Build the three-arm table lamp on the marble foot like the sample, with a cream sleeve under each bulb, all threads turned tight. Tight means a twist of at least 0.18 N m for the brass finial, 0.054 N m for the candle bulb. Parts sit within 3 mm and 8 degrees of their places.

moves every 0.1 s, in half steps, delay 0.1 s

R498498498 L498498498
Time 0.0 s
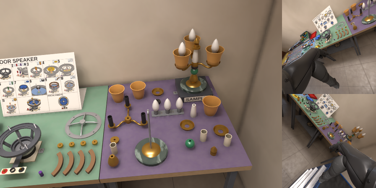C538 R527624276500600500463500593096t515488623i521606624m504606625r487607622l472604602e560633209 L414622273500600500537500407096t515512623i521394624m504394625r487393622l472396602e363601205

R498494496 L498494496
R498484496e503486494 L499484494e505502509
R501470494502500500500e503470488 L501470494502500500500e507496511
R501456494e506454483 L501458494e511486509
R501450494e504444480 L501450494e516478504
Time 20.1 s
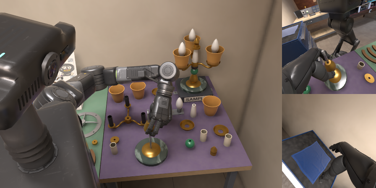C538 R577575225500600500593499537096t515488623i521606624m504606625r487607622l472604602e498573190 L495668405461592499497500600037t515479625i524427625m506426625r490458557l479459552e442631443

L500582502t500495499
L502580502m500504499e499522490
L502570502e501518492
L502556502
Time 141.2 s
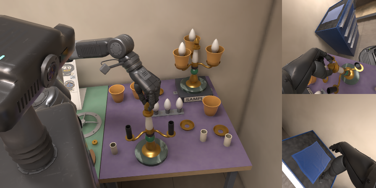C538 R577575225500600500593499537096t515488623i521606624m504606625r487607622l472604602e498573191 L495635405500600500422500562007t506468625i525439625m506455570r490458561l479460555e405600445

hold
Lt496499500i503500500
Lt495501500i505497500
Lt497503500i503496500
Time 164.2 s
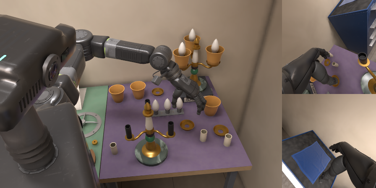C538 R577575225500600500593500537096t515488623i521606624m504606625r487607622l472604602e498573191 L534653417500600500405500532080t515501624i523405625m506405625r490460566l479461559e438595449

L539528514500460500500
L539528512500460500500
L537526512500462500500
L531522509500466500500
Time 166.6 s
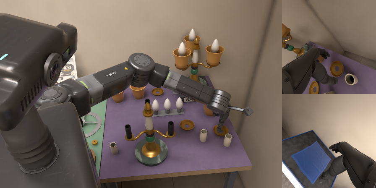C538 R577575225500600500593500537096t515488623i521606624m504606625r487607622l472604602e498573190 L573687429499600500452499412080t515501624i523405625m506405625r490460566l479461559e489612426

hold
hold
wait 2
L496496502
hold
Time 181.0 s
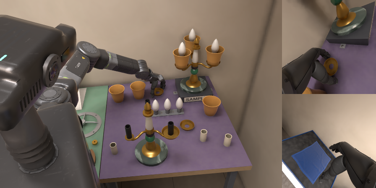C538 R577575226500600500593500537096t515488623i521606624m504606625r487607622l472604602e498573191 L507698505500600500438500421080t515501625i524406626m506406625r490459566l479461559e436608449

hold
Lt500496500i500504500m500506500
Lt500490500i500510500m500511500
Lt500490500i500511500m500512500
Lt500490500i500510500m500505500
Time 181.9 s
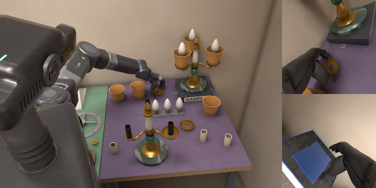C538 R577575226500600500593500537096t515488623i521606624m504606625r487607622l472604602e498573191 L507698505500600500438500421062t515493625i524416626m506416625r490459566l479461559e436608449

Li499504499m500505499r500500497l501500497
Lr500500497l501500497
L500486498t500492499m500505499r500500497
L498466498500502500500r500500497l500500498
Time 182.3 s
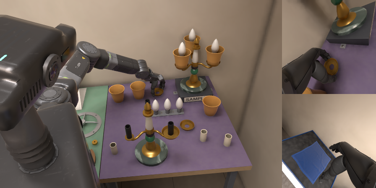C538 R577575226500600500593500537096t515488623i521606624m504606625r487607622l472604602e498573191 L507698505500600500438500421060t515492625i523417625m506417625r490460562l479461555e436608449

L498440484500508500500r500500497l500500498
L492426459500516500500
L489418434500526500500r500499497l500499498
L485420418498532500500
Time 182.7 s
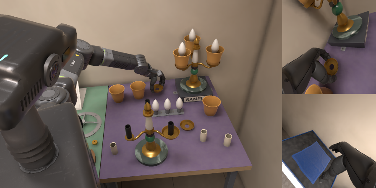C538 R577575226500600500593500537096t515488623i521606624m504606625r487607622l472604602e498573191 L506686500500600501432501426060t515492624i523417625m506417625r490460559l479461553e424603449

L486422410498536500500
L486424406498538502500r499499499l500499499
L486426406498538502500
L488424404498540500500
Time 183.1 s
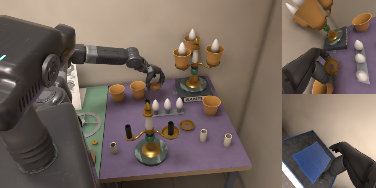C538 R577575225500600500593500537096t515488623i521606624m504606625r487607622l472604602e498573191 L503671482500600500416500445060t515492624i523417625m506417625r490459557l479459551e408602446

L486424406498538500500r500498499l500499499
L486424404498540500500
L486426406498538502500
L488426406498538502500
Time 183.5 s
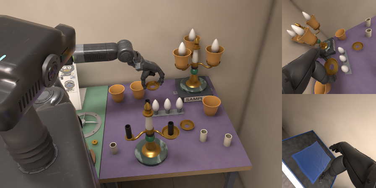C538 R577575225500600500593499537096t515488623i521606624m504606625r487607622l472604602e498573191 L500656463501600501405501469060t515492624i523417625m506417625r490457556l478458550e399603442

L488428402498540502500e481512490
L487434400498540500500
L485450398498540500500
L485472394498538502500
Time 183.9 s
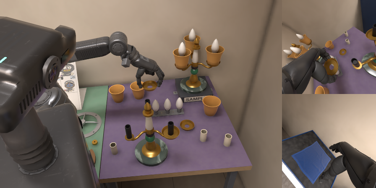C538 R577575225500600500593500537096t515488623i521606624m504606625r487607622l472604602e498573191 L497642443501600501400501495060t515492624i523417625m506417625r490457556l478458550e395605440

L488496406498532502500
L492516439498520502500
L497520472498510500500
hold
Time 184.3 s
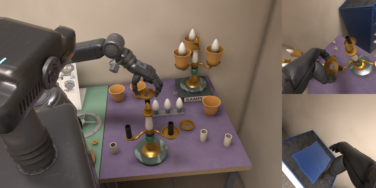C538 R577575225500600500593499537096t515488623i521606624m504606625r487607622l472604602e498573191 L494641427500600501401500514060t515492624i523417625m506417625r490457556l478458550e394605440

L502504500
hold
hold
hold
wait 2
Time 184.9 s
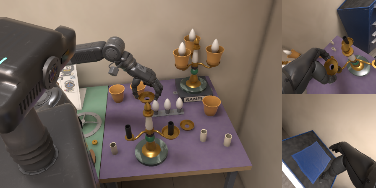C538 R577575225500600500593499537096t515488623i521606624m504606625r487607622l472604602e498573191 L494643427500600500401500515060t515492624i523417625m506417625r490457556l478458550e394605440

L504500502
hold
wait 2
L502502502
L502508502
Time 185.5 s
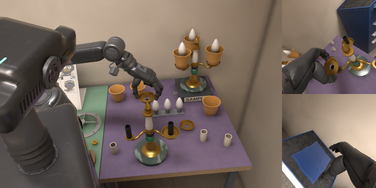C538 R577575225500600500593499537096t515488623i521606624m504606625r487607622l472604602e498573191 L494643427500600500401500515060t515492624i523417625m506417625r490457556l478458550e394605440

L502510504
L502512504
L502512502
L502512500
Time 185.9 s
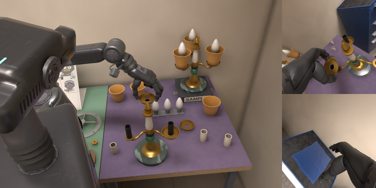C538 R577575225500600500593499537096t515488623i521606624m504606625r487607622l472604602e498573191 L494645427500600500401500515060t515492624i523417625m506417625r490457556l478458550e394605440

L502512500
L502512502
L502510502
hold
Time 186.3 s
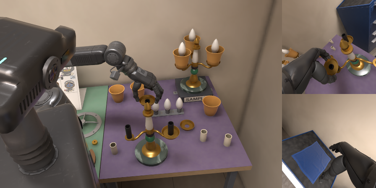C538 R577575225500600500593499537096t515488623i521606624m504606625r487607622l472604602e498573191 L494648427500600500401500515060t515492624i523417625m506417625r490457556l478458550e394605440

hold
hold
L502520500
L502540500e498506498
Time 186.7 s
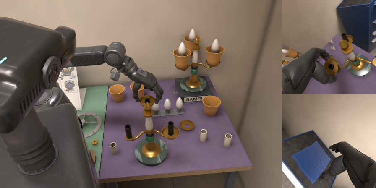C538 R577575225500600500593499537096t515488623i521606624m504606625r487607622l472604602e498573191 L494649427500600500401500515060t515492624i523417625m506417625r490457556l478458550e394604440

L500548502
L502542502
L502532502
L502520500
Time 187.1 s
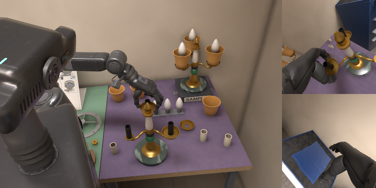C538 R577575225500600500593499537096t515488623i521606624m504606625r487607622l472604602e498573191 L494658427500600500401500515060t515492624i523417625m506417625r490457556l478458550e394605440

L502510500
hold
hold
hold
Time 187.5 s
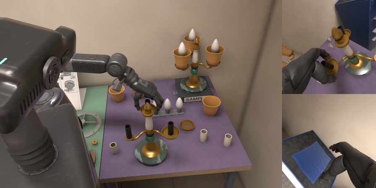C538 R577575225500600500593499537096t515488623i521606624m504606625r487607622l472604602e498573191 L494659427500600500401500515060t515492624i523417625m506417625r490457556l478458550e394605440

Lt500496500i500502500m500503499
L502500502t499500500i500500501m500501500
Lt500501500i500499500m500499500
Lt500501500i500498500m500498500
Lt500502500i500497499m500497500
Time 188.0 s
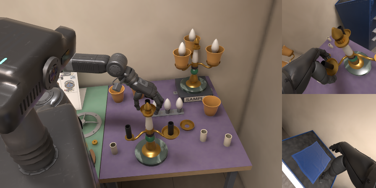C538 R577575225500600500593499537096t515488623i521606624m504606625r487607622l472604602e498573191 L494659427500600500401500515062t515493624i523416625m506416625r490457556l478458550e394605440

L502496502t500503500i500497500m500497500
L500478502t500508500i500492500m500492500r500502503l500501503
L502456502i500492500m500492500r500501503
L504432500t500504500r500502506l501502506
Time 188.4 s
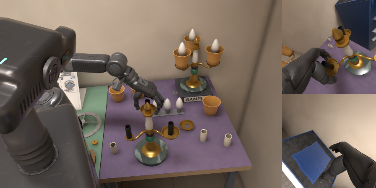C538 R577575225500600500593499537096t515488623i521606624m504606625r487607622l472604602e498573191 L494656427500600500401500515074t515499624i523409625m506410625r490458557l478459552e393605439

L514420503500504502500i500498500r500501504l500501503
L543434513500514502500l501502503
L574460524500524500500r500500502l501501503
L596498528500532500500r500500502e599466537
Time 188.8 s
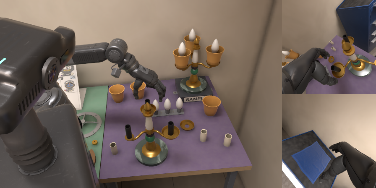C538 R576575225501600500593499537096t515488623i521606624m504606625r487607622l472604602e498573191 L499643429500600500402500521080t515501624i523406625m506406625r490459562l478461557e402602444

L598530529500536500500r500500502e605466529
Re500500498 L586562525500536500500r500500502l500500501e598474523
L570584522500534500500
L560592521500534498500
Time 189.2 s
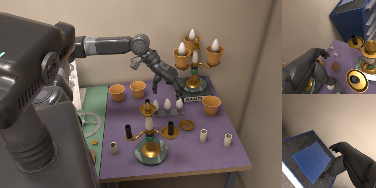C538 R577575226500600500593500537096t515488623i521606624m504606625r487607622l472604602e498573190 L517650434499600500410500544080t515501624i523406625m506406625r490459565l479461559e422597449

L558596518500534498500r500501501
L556594520502532498500
L556592518502532498500
L553590516500530500500e592540488
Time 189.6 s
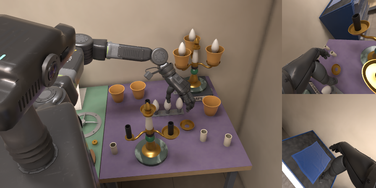C538 R577575225500600500593499537096t515488623i521606624m504606625r487607622l472604602e498573191 L529669437500600500423500563080t515501624i523406625m506406625r490460566l479461559e441602449

L545586513500526500500e584542483
L529568511502518498500e560532484
L512546505
L502522502
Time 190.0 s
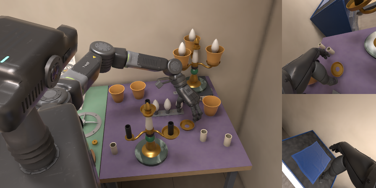C538 R577575225500600500593500537096t515488623i521606624m504606625r487607622l472604602e498573191 L538685440500600500433500575080t515501624i523406625m506406625r490460566l479461559e454609446

L498506500500500500500
L498498502
hold
hold
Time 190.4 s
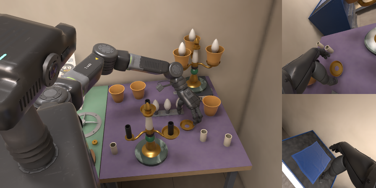C538 R577575225500600500593500537096t515488623i521606624m504606625r487607622l472604602e498573191 L537687440500600500434500575080t515501624i523406625m506406625r490460566l479461559e455609446

hold
hold
L496498500
hold
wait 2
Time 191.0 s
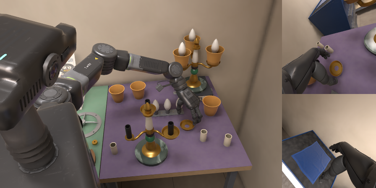C538 R577575225500600500593500537096t515488623i521606624m504606625r487607622l472604602e498573191 L537687440500600500434500575080t515501624i523406625m506406625r490460566l479461559e454609446

L500514500
L498532498
L498546498
L498548500
L500538500
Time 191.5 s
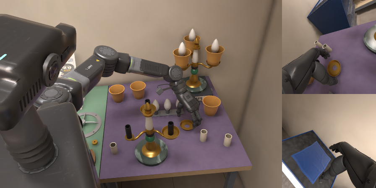C538 R577575225500600500593500537096t515488623i521606624m504606625r487607622l472604602e498573191 L537694439500600500434500575080t515501624i523406625m506406625r490460566l479461559e456614445

L500524500
hold
hold
hold
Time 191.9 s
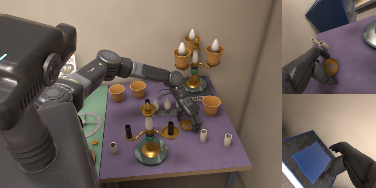C538 R577575225500600500593500537096t515488623i521606624m504606625r487607622l472604602e498573191 L537698439500600500434500575080t515501624i523406625m506406625r490460566l479461559e457616444

Lt500493500i500507500m500506500
L498500502t500488500i500513500m500512500
Lt500487500i500513500m500512500
Lt500497500i500502500m500501500
Lt501493500i500501500m500501500r500499498l500499499
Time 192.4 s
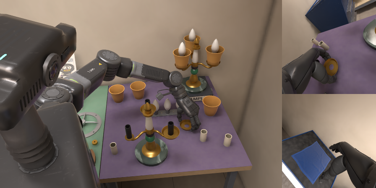C538 R577575225500600500593500537096t515488623i521606624m504606625r487607622l472604602e498573191 L537698439500600500434500575062t515492624i524415625m506415625r490460566l479461559e457616444

Lt501491500i500502500m500502500r500500497l501500497
Li500504500r500500497l501499497
Lt500491500i500506500m500506499r500500497
L500486500r500500497l501500498
L498466500i499506500r500500497l500500498
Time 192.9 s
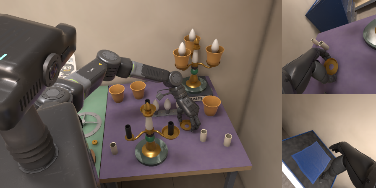C538 R577575225500600500593500537096t515488623i521606624m504606625r487607622l472604602e498573191 L537698439500600500434500575060t515490624i524416625m506416625r490460562l479460556e457615444

L492440501500504500500m500504500r500500497l500500498e481464510
L480418498500508500500e468454515
L466402496500514500500r500499497l500499498e456452517
L454396495500518500500e448456517
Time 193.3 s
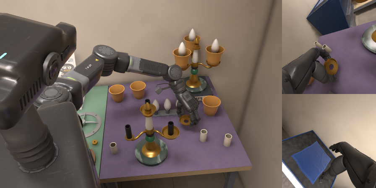C538 R577575225500600500593500537096t515488623i521606624m504606625r487607622l472604602e498573191 L535685439500600500436500577060t515491625i524417625m506416625r490460559l479460554e450607447

L448394494498520500500e446458512
L444392494498522500500r499499499l500499499e447460508
L443394492500524502500
L441398488500524502500
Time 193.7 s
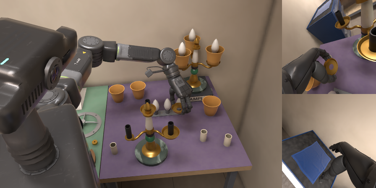C538 R577575225500600500593500537096t515488623i521606624m504606625r487607622l472604602e498573191 L524664438501600500448500585060t515491625i524417625m506416625r490459557l478459552e439599449

L435406483498522502500r500499499
L428410480498522500500
L418416475500524500500
L413426469500524502500
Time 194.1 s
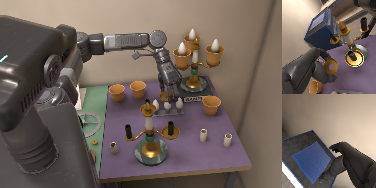C538 R577575225500600500593500537096t515488623i521606624m504606625r487607622l472604602e498573191 L511646434501600500462500593060t515491625i524417625m506416625r490458556l478459551e427597449

L409436464500524502500
L406440460498524502500
L406446458498522502500
L406448458498522502500
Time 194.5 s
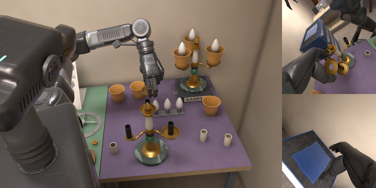C538 R577575225500600500593500537096t515488623i521606624m504606625r487607622l472604602e498573191 L492633427501600501478500597060t515491625i524417625m506416625r490458556l478459551e414598447

L409458448500524502500
L417472433500528502500
L441500417498530502500
L476532409498528502500
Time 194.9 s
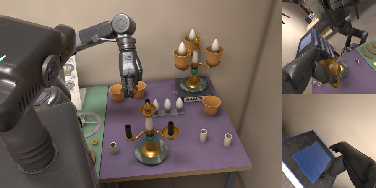C538 R577575225500600500593499537096t515488623i521606624m504606625r487607622l472604602e498573191 L474626415501600501495499600060t515491625i524417625m506416625r490458556l478459551e404600444

L506554408498524502500
L519564414498522502500
L519560432498518500500
L512550459498510500500
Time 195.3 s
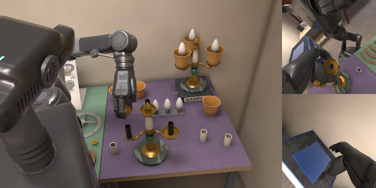C538 R577575225500600500593499537096t515488623i521606624m504606625r487607622l472604602e498573191 L475637397500600501511499599060t515491625i524417625m506416625r490458556l478459551e412599447

L506534483498504500500e514496501
Le504496498
hold
L502500502
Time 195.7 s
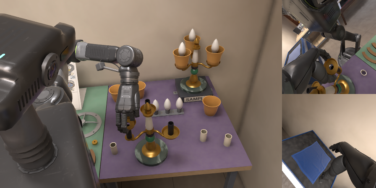C538 R577575225500600500593499537096t515488623i521606624m504606625r487607622l472604602e498573190 L475643393500600500515500599060t515491625i524417625m506416625r490458556l478459551e413599447

hold
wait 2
L504498502
hold
L504500502
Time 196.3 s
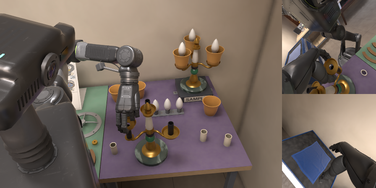C538 R577575225500600500593499537096t515488623i521606624m504606625r487607622l472604602e498573190 L476643393500600500515500599060t515491625i524417625m506416625r490458556l478459551e413599447

hold
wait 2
L500502502
L500506504
L500510504
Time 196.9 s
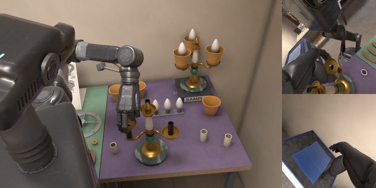C538 R577575225500600500593499537096t515488623i521606624m504606625r487607622l472604602e498573190 L476643393500600500515500599060t515491625i524417625m506416625r490458556l478459551e413599447

L500510504
L500512504
L500512502
L500512502
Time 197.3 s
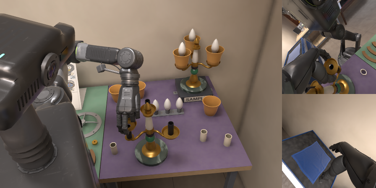C538 R577575225500600500593499537096t515488623i521606624m504606625r487607622l472604602e498573190 L476646394500600500515500599060t515491625i524417625m506416625r490458556l478459551e413599447

L502510502
L502510502
hold
hold
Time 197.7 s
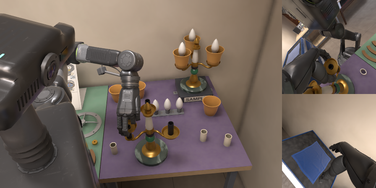C538 R577575225500600500593499537096t515488623i521606624m504606625r487607622l472604602e498573190 L476648394500600500515500599060t515491625i524417625m506416625r490458556l478459551e413599447

hold
L502518502
L502538500
L500548500
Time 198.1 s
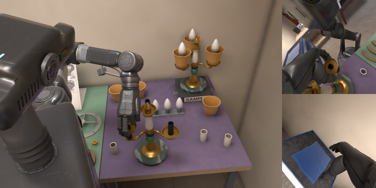C538 R577575225500600500593499537096t515488623i521606624m504606625r487607622l472604602e498573190 L476650394500600500515500599060t515491625i524417625m506416625r490458556l478459551e413600447

L500544502
L502532502
L502518502
L500508500
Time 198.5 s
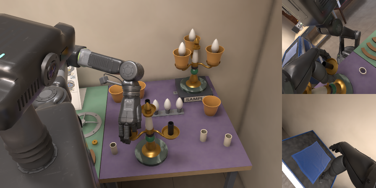C538 R577575225500600500593499537096t515488623i521606624m504606625r487607622l472604602e498573190 L476658394500600500515500599059t515491625i524417625m506416625r490458556l478459551e414601447

L500502500
hold
hold
L502500502t500495500i500502500m500502500
Lt500499500i500500501m500501500
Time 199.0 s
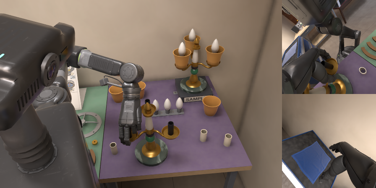C538 R577575225500600500593499537096t515488623i521606624m504606625r487607622l472604602e498573190 L476659394500600500515500599059t515491625i524417625m506416625r490458556l478459551e414601447

Lt500501500i500499500m500499500
Lt500502500i500499500m500498500
Lt500502500i500498499m500497500
L500498502t500503500i500497500m500497500
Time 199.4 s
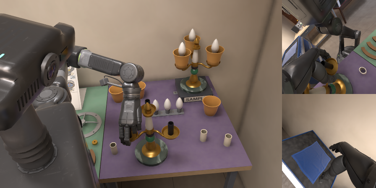C538 R577575225500600500593499537096t515488623i521606624m504606625r487607622l472604602e498573190 L476659394500600500515500599063t515493625i524415626m506414625r490458556l478459551e414601447

L500480502t500508500i500491500m500492500r500500503l500501502
L500458502r500501504l501503503
L502434502r500503504l501502505
L502424500r500501505
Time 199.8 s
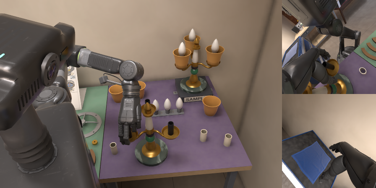C538 R577575225500600500593499537096t515488623i521606624m504606625r487607622l472604602e498573190 L476654394500600500515500599078t515500625i524407625m506407625r490459559l479461554e413600447

L502432500r500501504l500500503
L502452502r500500504
L502476502r500500502l500500502
Lr500500502
